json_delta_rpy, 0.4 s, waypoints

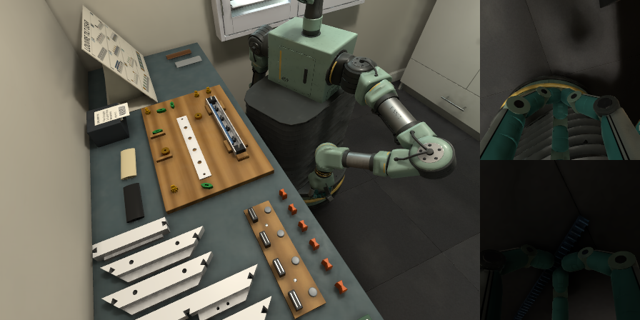R 75 -392 2, 0 0 -100, 99 14 0, 9, tips 0 -16 132, 9 6 132, -9 6 132. L 290 287 464, 0 0 -100, 99 -16 0, 0, tips 0 9 147, 7 -2 146, -6 -3 147. Base. Camera 848 511 1368, -41 -50 -77, -71 70 -8

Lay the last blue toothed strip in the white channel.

{"right": {"position": {"x": -0.1, "y": 0.1, "z": 1.3}, "rotation": {"roll": -0.2, "pitch": 0.0, "yaw": 0.0}, "grip": 0.04, "thumb": {"thumb_x": 0.0, "thumb_y": 2.9, "thumb_z": -1.5}, "index": {"index_x": -0.7, "index_y": -2.1, "index_z": -0.8}, "middle": {"middle_x": 0.2, "middle_y": -2.6, "middle_z": -1.0}}, "left": {"position": {"x": -0.4, "y": 1.1, "z": -0.5}, "rotation": {"roll": -0.2, "pitch": -0.1, "yaw": 0.0}, "thumb": {"thumb_x": 0.0, "thumb_y": -4.3, "thumb_z": -1.5}, "index": {"index_x": -4.5, "index_y": 2.6, "index_z": -2.7}, "middle": {"middle_x": 4.2, "middle_y": 3.3, "middle_z": -2.7}}, "base": {"forward": -37.2, "left": 84.5, "turn_left": -0.1}}
